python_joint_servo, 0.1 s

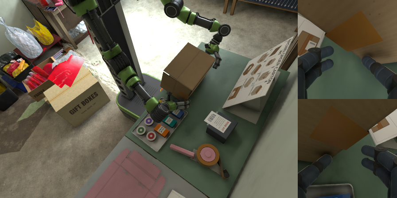R joints 17 19 57 39 -104 -44, 575 -173 69, 42 80 -43, 83 -15 53, 47, tips 0 -34 146, 12 30 146, -12 30 146. L joints 12 22 52 39 -102 -45, 587 136 71, 36 -83 -43, -84 -9 -53, 44, tips 0 32 146, 12 -30 147, -12 -30 146. Torso joints 684. Base. Camera 850 -660 1007, -42 35 -84, 80 57 -16
right.servo_j([0.296, 0.329, 1.000, 0.681, -1.810, -0.772])
right.gripper.move(0.047)
right.move_thumb(0.000, -0.034, 0.146)
right.move_index(0.012, 0.030, 0.146)
right.move_middle(-0.012, 0.030, 0.146)
left.servo_j([0.216, 0.386, 0.916, 0.684, -1.782, -0.783])
left.gripper.move(0.044)
left.move_thumb(0.000, 0.032, 0.146)
left.move_index(0.012, -0.030, 0.147)
left.move_middle(-0.012, -0.030, 0.146)
torso.move(0.684)
base.move(0.000, 0.000, 0.000)

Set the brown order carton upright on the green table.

right.servo_j([0.301, 0.339, 0.970, 0.679, -1.804, -0.767])
right.gripper.move(0.054)
right.move_thumb(0.000, -0.041, 0.147)
right.move_index(0.012, 0.030, 0.147)
left.servo_j([0.223, 0.394, 0.888, 0.684, -1.778, -0.774])
left.gripper.move(0.053)
left.move_thumb(0.000, 0.040, 0.147)
